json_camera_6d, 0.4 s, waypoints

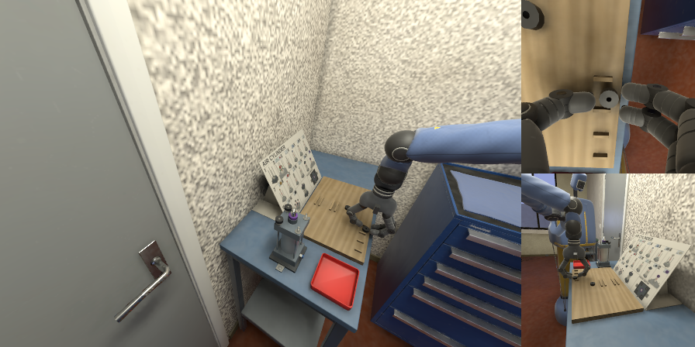R 411 214 732, 1 83 56, 84 30 -46, 28, tips 0 -26 158, 15 24 160, -15 25 160. Base. Camera 618, -1 -83 -55
{"arm": {"position": [0.411, 0.214, 0.732], "rotation": [0.546, -0.474, 0.691, 0.838, 0.298, -0.458], "gripper": 0.028, "thumb": [0.000, -0.026, 0.158], "index": [0.015, 0.024, 0.160], "middle": [-0.015, 0.025, 0.160]}, "base": [0.000, 0.000, 0.000]}

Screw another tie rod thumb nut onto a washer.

{"arm": {"position": [0.411, 0.213, 0.732], "rotation": [0.546, -0.474, 0.691, 0.838, 0.299, -0.457], "gripper": 0.016, "thumb": [0.000, -0.021, 0.158], "index": [0.015, 0.018, 0.160], "middle": [-0.015, 0.018, 0.160]}, "base": [0.000, 0.000, 0.000]}
